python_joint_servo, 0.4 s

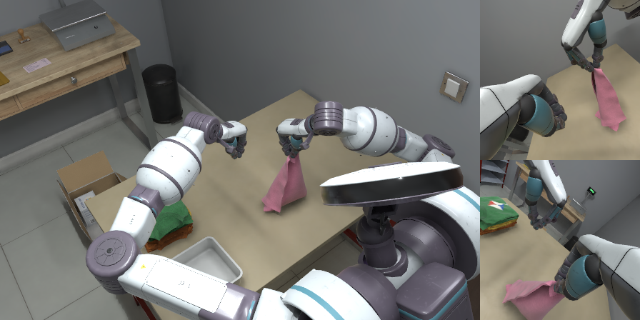R joints 73 53 -30 135 47 -101 46, 621 -236 272, 9 -6 -99, 99 8 8, 0, tips 20 46 153, 25 65 155, 5 62 154. L joints 117 31 -83 99 93 -54 -8, 731 -94 277, 8 -8 -99, -28 96 -10, 0, tips 19 -54 152, 30 -64 154, 6 -63 154. Torso joints 437. Base. Camera -140 536 1307, 57 -42 -70, -63 -77 -5
right.servo_j([1.267, 0.919, -0.516, 2.354, 0.822, -1.762, 0.805])
right.gripper.move(0.000)
right.move_thumb(0.020, 0.046, 0.153)
right.move_index(0.025, 0.065, 0.155)
right.move_middle(0.005, 0.062, 0.154)
left.servo_j([2.038, 0.549, -1.456, 1.723, 1.622, -0.937, -0.138])
left.gripper.move(0.000)
left.move_thumb(0.019, -0.054, 0.152)
left.move_index(0.030, -0.064, 0.154)
left.move_middle(0.006, -0.063, 0.154)
torso.move(0.437)
base.move(0.000, 0.000, 0.000)

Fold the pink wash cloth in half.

right.move_thumb(0.024, 0.075, 0.142)
right.move_index(0.029, 0.043, 0.146)
right.move_middle(0.006, 0.054, 0.150)
left.move_thumb(0.023, -0.072, 0.145)
left.move_index(0.029, -0.051, 0.149)
left.move_middle(0.007, -0.058, 0.152)
